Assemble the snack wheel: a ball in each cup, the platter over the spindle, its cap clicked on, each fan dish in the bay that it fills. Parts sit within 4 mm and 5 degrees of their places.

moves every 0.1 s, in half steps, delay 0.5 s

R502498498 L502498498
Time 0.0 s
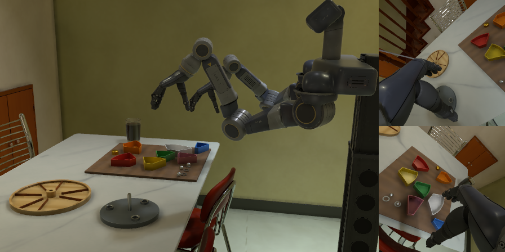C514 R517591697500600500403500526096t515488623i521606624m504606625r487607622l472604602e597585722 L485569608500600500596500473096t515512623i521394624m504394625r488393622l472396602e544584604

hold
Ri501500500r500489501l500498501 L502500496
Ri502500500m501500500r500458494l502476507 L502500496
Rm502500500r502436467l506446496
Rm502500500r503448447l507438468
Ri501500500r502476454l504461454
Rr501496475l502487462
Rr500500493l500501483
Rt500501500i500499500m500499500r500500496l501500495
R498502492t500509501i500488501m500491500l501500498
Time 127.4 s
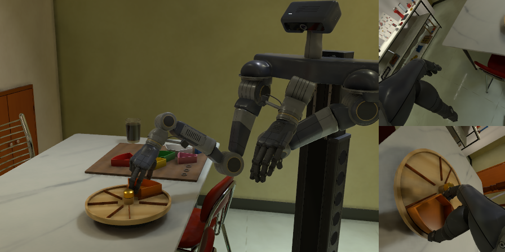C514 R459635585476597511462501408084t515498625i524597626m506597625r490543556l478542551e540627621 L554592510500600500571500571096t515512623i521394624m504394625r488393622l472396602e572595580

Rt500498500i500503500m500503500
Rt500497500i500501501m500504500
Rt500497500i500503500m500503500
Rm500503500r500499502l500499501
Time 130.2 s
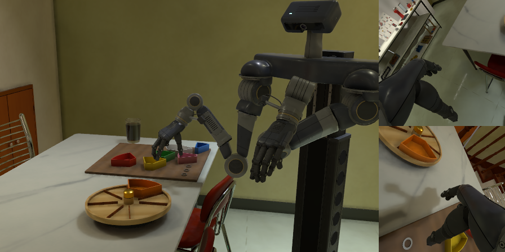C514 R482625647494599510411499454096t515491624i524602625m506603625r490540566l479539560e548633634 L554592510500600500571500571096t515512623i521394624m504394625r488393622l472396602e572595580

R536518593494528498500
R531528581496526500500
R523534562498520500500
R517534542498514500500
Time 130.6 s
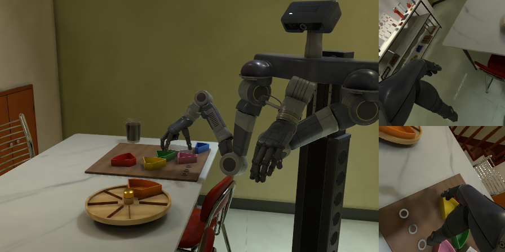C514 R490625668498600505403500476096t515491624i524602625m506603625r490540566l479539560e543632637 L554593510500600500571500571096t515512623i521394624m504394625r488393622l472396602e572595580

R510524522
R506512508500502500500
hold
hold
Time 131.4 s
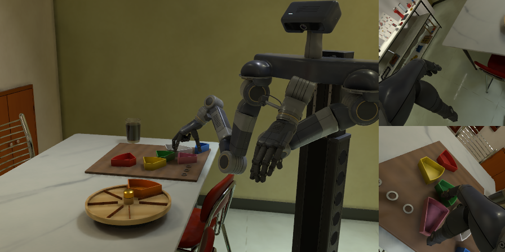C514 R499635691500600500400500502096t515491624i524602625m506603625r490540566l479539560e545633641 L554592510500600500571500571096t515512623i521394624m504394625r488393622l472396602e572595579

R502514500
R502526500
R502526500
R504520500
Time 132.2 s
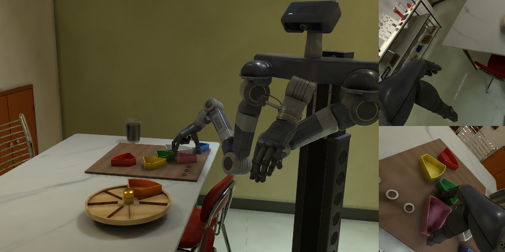C514 R499640691500600500400500502096t515491624i524602625m506603625r490540566l479539560e552635640 L553592510500600500571500571096t515512623i521394624m504394625r488393622l472396602e572595579

hold
Rt500509500i500493500m500492500
Rt500513500i500489500m500488500
Rt500511500i500489500m500489500
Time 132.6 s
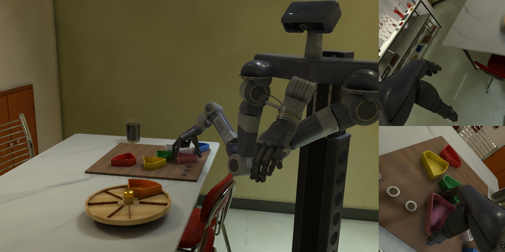C514 R499642691500600500400500502096t515491624i524602625m506603625r490540566l479539560e554635640 L554592510500600500571500571096t515512623i521394624m504394625r488393622l472396602e572595579

Rt500502501i500502500m500501500
Rt500508502i499499501m500499500r500500498l500500498
Rt500516503i499496502m500496500r500500497
R502496500t501515502i499493502m500494500l501500497
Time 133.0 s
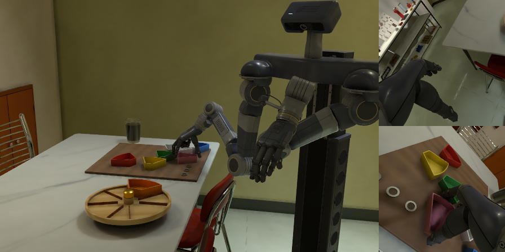C514 R499642691500600500400500502088t515496625i524598626m506599625r490540566l479539560e554635640 L553592510500600500571500571096t515512623i521394624m504394625r488393622l472396602e572595579

R502490500t501515501i500490501m500491500r500500497
R502480500r500500497l501501497
R504470500
R504462500i499492501r500500497l500500498
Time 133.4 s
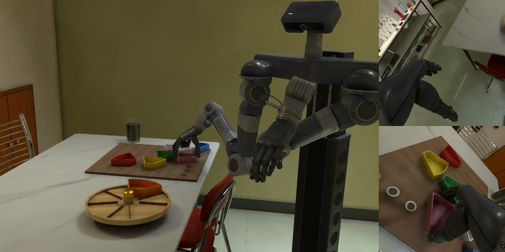C514 R499642691500600500400500502085t515498625i524598626m506598625r490540565l479539559e554635640 L553592510500600500571500571096t515512623i521394624m504394625r488393622l472396602e572595579

R502460500i499493501l500500498
R502466500r500501497l500500498
R504478500
R504488500t500515501l500501498
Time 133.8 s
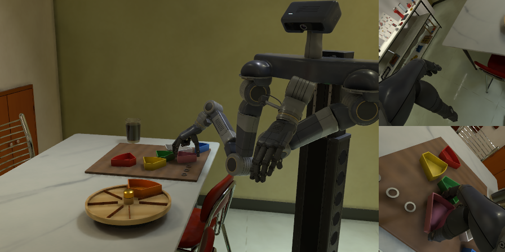C514 R498639691500600500400500502083t515498625i524597626m506597625r490540561l479540555e549634640 L554592510500600500571500571096t515512623i521394624m504394625r488393622l472396602e572595579

hold
R502496500r500501499
R502498500
hold
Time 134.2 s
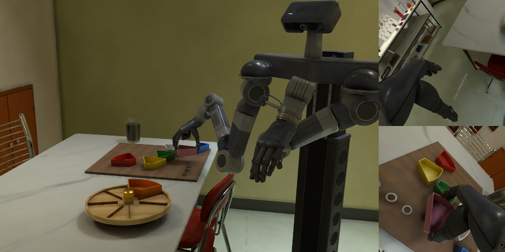C514 R499632691500600500400500502083t515498625i524597626m506597625r490540558l479540553e541632642 L553592510500600500571500571096t515512623i521394624m504394625r488393622l472396602e572595579

Rr499501499l500501499
hold
hold
R504500498
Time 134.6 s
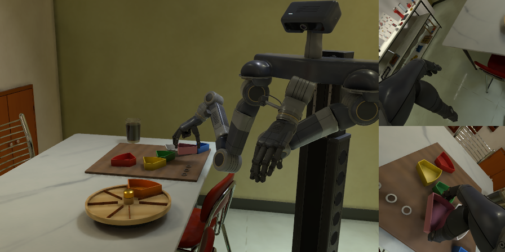C514 R499631691500600500400500502083t515498625i524597626m506597625r490541557l478541551e540631642 L554592510500600500571500571096t515512623i521394624m504394625r488393622l472396602e572595579

hold
R502498500
hold
R502496498
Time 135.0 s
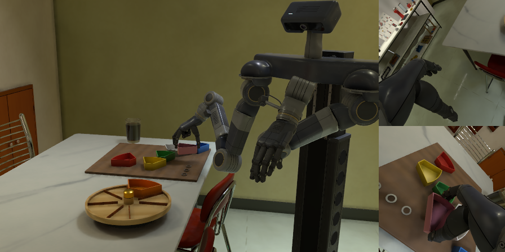C514 R499631691500600500400500502083t515498625i524597626m506597625r490542556l478542551e540631642 L553592510500600500571500571096t515512623i521394624m504394625r488393622l472396602e572595579

R498488490500502500500
R492478480500506500500
R481464460500510500500
R471456440500516500500
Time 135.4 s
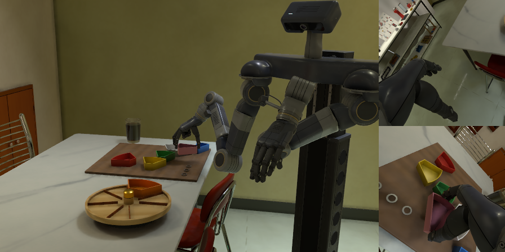C514 R499631691500600500400500502083t515498625i524597626m506597625r490542556l478542551e540632642 L554592510500600500571500571096t515512623i521394624m504394625r488393622l472396602e572595579

R463466423500522502500
R456480413500524502500
R454490409500524500500
R454496409500524500500
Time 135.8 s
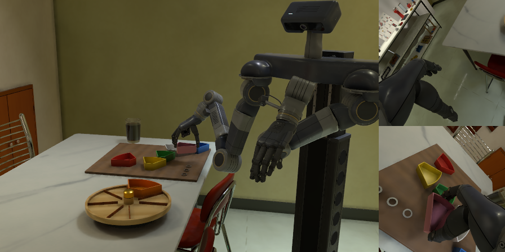C514 R497628688500600500400500506083t515498625i524597626m506597625r490542556l478542551e539631640 L554592510500600499571500571096t515512623i521394624m504394625r488393622l472396602e572595579

R454500409500526502500e519498466
R454498409500526502500e505492462
R454498407498524500500e493486462
R452498407498526500500
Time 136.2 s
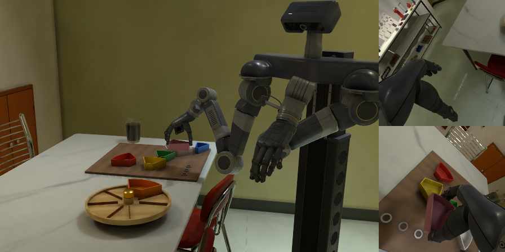C514 R487621670500600501402500522083t515498625i524597626m506597625r490542556l478542551e544632633 L554593510500600499571500571096t515512623i521394624m504394625r488393622l472396602e572595579

R452498407500526502500
R454498409500526502500
R454498409500526500500
R454498409500524500500
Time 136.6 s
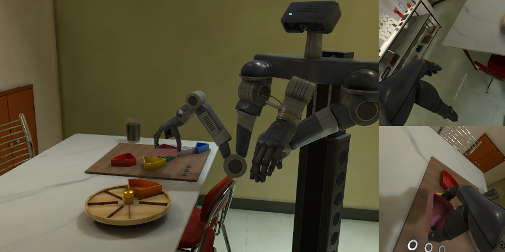C514 R476621650500600501408500540083t515498625i524597626m506597625r490542556l478542551e545630626 L553592510500600499571500571096t515512623i521394624m504394625r488393622l472396602e572595580

R454498409500524502500
R454498409498526502500
R454498409498526500500
R454498409500524500500
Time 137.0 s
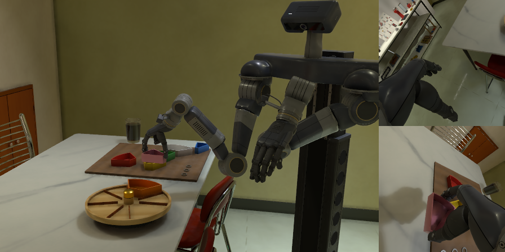C514 R465621629500600501418500558083t515498625i524597626m506597625r490542556l478542551e540625615 L553592510500600499571500571096t515512623i521394624m504394625r488393622l472396602e572595580

R454498411500524502500
R457500417498522502500
R467504433498518500500
R477506450498514500500
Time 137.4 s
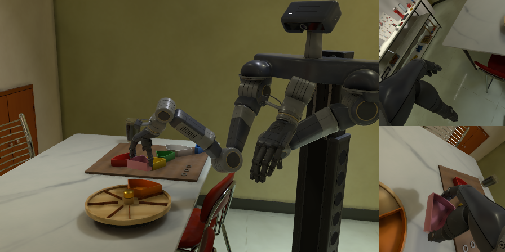C514 R454621608500600501431500572083t515498625i524597626m506597625r490542556l478542551e533614604 L554592510500600499571500571096t515512623i521394624m504394625r488393622l472396602e572595580

R487510470498508500500
R496512486500504500500
hold
hold
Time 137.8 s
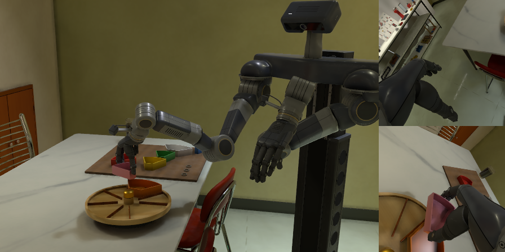C514 R443621589500600501445499583083t515498625i524597626m506597625r490542556l478542551e524599596 L553593510500600500571500571096t515512623i521394624m504394625r488393622l472396602e572595580

hold
hold
R502504502498500502500
R502512502
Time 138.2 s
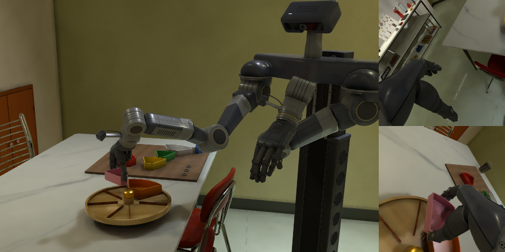C514 R440624583501600501450499587083t515498625i524597626m506597625r490542556l478542551e521594595 L554592510500600500571500571096t515512623i521394624m504394625r488393622l472396602e572595580

R502520500
R502528500
R502532502t499514501i500492501r500501500
R502532502
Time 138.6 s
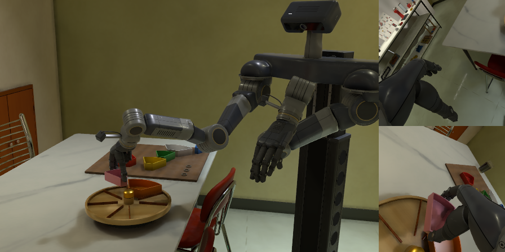C514 R440624583500600501450499587083t515498625i524597626m506597625r490542556l478542551e521595595 L554592510500600500571500571096t515512623i521394624m504394625r488393622l472396602e572595580

R502524500
R504512500
R504504502
hold
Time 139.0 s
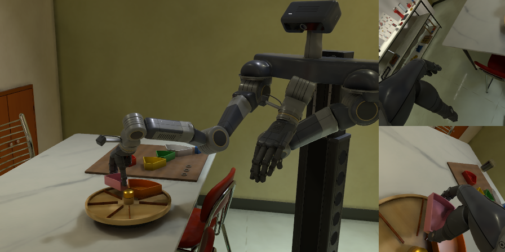C514 R440630583500600500450500587083t515498625i524597626m506597625r490542556l478542551e522597596 L554592510500600500571500571096t515512623i521394624m504394625r488393622l472396602e572595580

hold
Rt501515501
hold
Rt501511501i499494501m500495500
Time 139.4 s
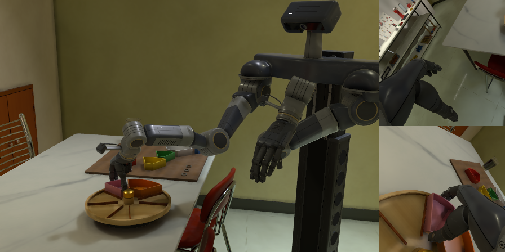C514 R440634583500600500450500587083t514498625i524596626m506597625r490543556l478542551e522599597 L554592510500600500571500571096t515512623i521394624m504394625r488393622l472396602e572595580

Rt500504500i500498500m500498500
Rt500499500i500501500m500501500
Rt500498500i500502500m500502500
Rt500497500i500503500m500504500
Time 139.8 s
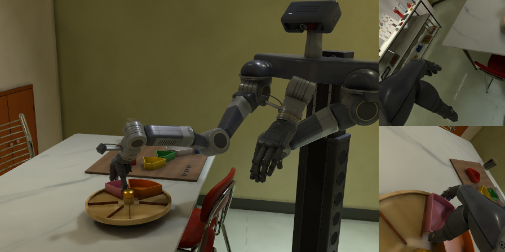C514 R440634584500600500450500587083t514498625i524596626m506597625r490543556l478542551e522599597 L554592510500600500571500571096t515512623i521394624m504394625r488393622l472396602e572595580

Rt500497500i500503500m500504500
Rt500497500i500503500m500504500r500499501l500499501
R502498500i500502500r500500503
Rt501499500i500501500r500498506l501498505
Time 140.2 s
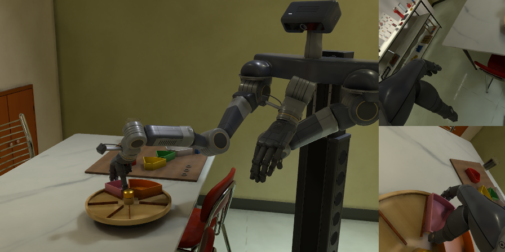C514 R440635584500600500450500587086t514496624i524598625m506598625r490543556l478542551e522599597 L554592510500600500571500571096t515512623i521394624m504394625r488393622l472396602e572595580

Rt501499500r500499504l501499504
R502496502r500498506l501499506
R502488502r500499505
R502478502r500499503l500499504
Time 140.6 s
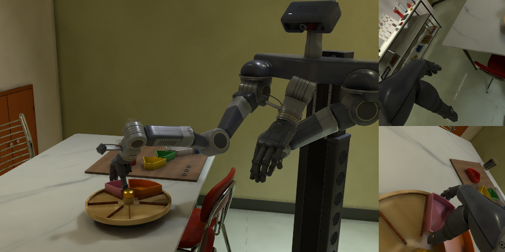C514 R440635584500600500450500587095t514492624i524602625m507602625r490543556l478542551e522599597 L554592510500600500571500571096t515512623i521394624m504394625r488393622l472396602e572595580

R502466506r500500502l500500502
R502460516500498500500l500500501
R499472538500494500500
R495488560500492500500
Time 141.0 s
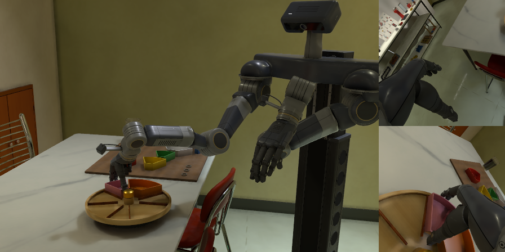C514 R440634584500600500450500587096t515491624i524602625m507603625r490541563l479540557e522598597 L554592510500600500571500571096t515512623i521394624m504394625r488393622l472396602e572595580

R493496582500490500500
R492498598500488500500e507538530
R492498606502486500500
R492498606502486500500
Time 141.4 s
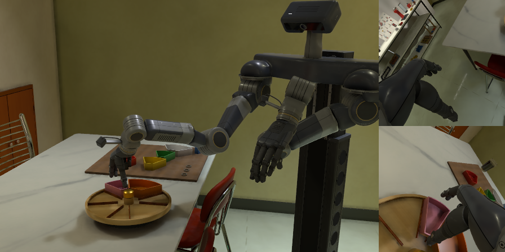C514 R440627586500600500449500586096t515491624i524602625m507603625r490540566l478539559e522599597 L554592510500600500571500571096t515512623i521394624m504394625r488393622l472396602e572595580

R490498606500486500500
R490498606500486500500
R490498606500486500500
R490498606500486500500
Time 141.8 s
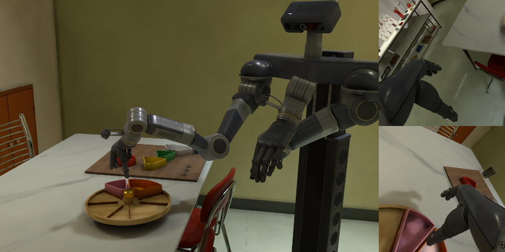C514 R438627605500600500442500581096t515491624i524602625m507603625r490540566l478539559e524608604 L553592510500600500571500571096t515512623i521394624m504394625r488393622l472396602e572595580

R492496606502488502500
R492498604502488502500
R490498604500486500500
R490498606500486500500
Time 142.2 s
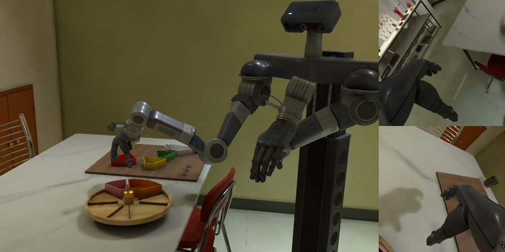C514 R435627629500600500433500574096t515491624i524602625m507603625r490540566l478539559e522613613 L553592510500600500571500571096t515512623i521394624m504394625r488393622l472396602e572595580

R492504604500486502500
R492516596500488500500
R493528580500490500500
R497534560500492502500
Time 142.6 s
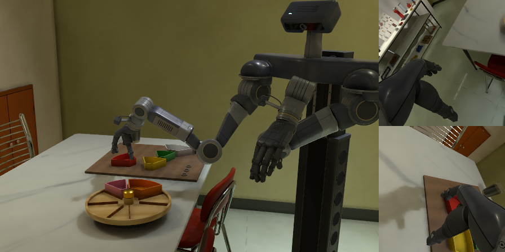C514 R433627653500600500426500567096t515491624i524602625m507603625r490540566l478539559e518614622 L554592510500600500571500571096t515512623i521394624m504394625r488393622l472396602e572595580

R501530534
R502518514502498500500
R502508504
hold
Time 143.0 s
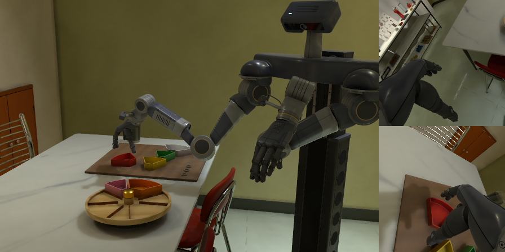C514 R430629675501600500419501559096t515491624i524602625m506603625r490540566l478539559e514614631 L553592510500600500571500571096t515512623i521394624m504394625r488393622l472396602e572595580

hold
hold
hold
hold
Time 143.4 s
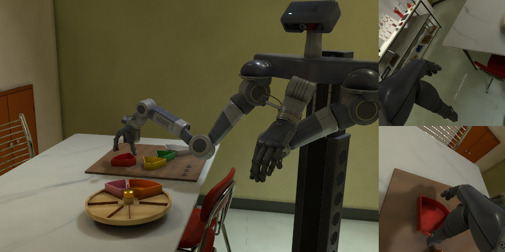C514 R430635682501600500417500556096t515491624i524602625m506603625r490540566l478539559e514615634 L554592510500600500571500571096t515512623i521394624m504394625r488393622l472396602e572595579

R502496500
hold
hold
hold
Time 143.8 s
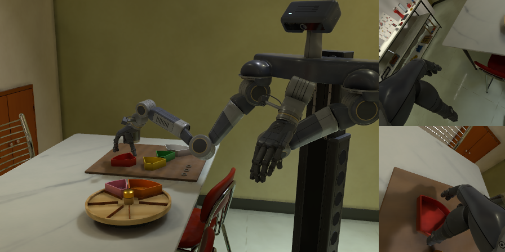C514 R430635682500600501417500556096t515491624i524602625m506603625r490540566l478539559e514615634 L553592510500600500571500571096t515512623i521394624m504394625r488393622l472396602e572595580

R506504500
R506510500498500502500
R504520500
R504526500
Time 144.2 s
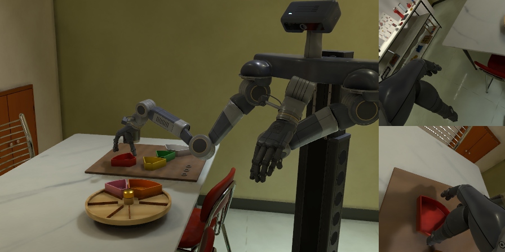C514 R430635682500600501418500557096t515491624i524602625m506603625r490540566l478539559e514615634 L553592510500600500571500571096t515512623i521394624m504394625r488393622l472396602e572595580

R504524500
R502516500
hold
hold
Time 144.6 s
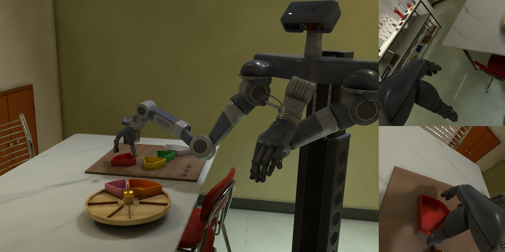C514 R430637682500600500418500557096t515491624i524602625m506603625r490540566l478539559e516616634 L553592510500600500571500571096t515512623i521394624m504394625r488393622l472396602e572595580

hold
Rt500509500i500492500m500491500
Rt500512500i500488500m500488500
Rt500508500i500493500m500499500
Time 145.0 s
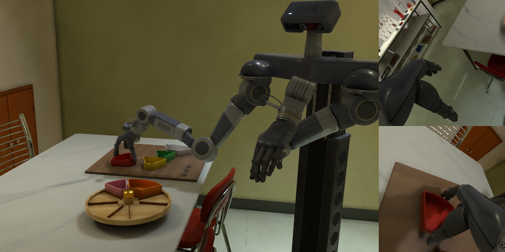C514 R430642682500600500417500556096t515491624i524602625m506603625r490540566l478539559e517617634 L553592510500600500571500571096t515512623i521394624m504394625r488393622l472396602e572595580

Rt500504501i499501500m500501500r500500499
Rt500510503i499498502m500498501r500500497l501500498
Rt501515503i499494502m500493501
R502496500t501513502i499492502m500493500r500500497l501501497
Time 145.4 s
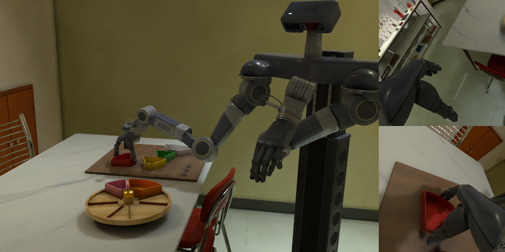C514 R430642682500600500418500557087t515496625i524598626m506598625r490540566l478539559e517617634 L553592510500600500571500571096t515512623i521394624m504394625r488393622l472396602e572595580

R502490500t501514501i499491501m500492500r500500497
R504480500t500513501l501500498
R504468500r500500497l500500498
R502462500t500514501i500492501l500500498
